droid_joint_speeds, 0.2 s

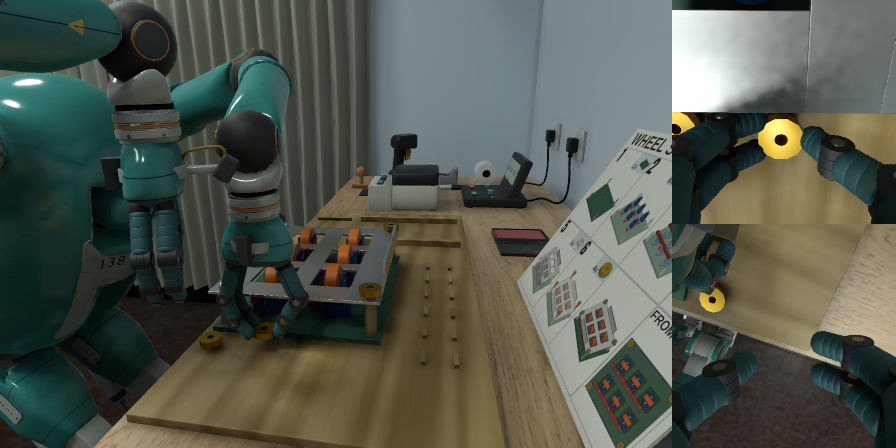R joints 149 95 -107 128 110 -84 125, 407 -269 898, -1 -1 -100, 39 -92 0, 34, tips 0 -26 146, 12 25 146, -12 25 147. L joints 140 9 -102 63 -62 72 74, 473 -182 799, 0 0 -100, 100 -4 0, 20, tips 0 19 145, 12 -18 146, -12 -19 146. Torso joints 334. Base. Camera 680 -649 1083, -22 93 -29, 98 22 -4

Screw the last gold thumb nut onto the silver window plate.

[0.00, 0.00, 0.00, 0.00, 0.00, 0.00, 0.00, 0.73, 0.000, 0.000, 0.000, 0.000, 0.000, 0.000, 0.000, 0.000, 0.000, 0.25, 0.12, 0.18, -0.03, 0.14, 0.29, -0.05, 0.96, 0.000, -0.014, -0.006, 0.000, 0.005, -0.002, 0.000, 0.010, -0.005, 0.000, 0.000, 0.000, 0.00]
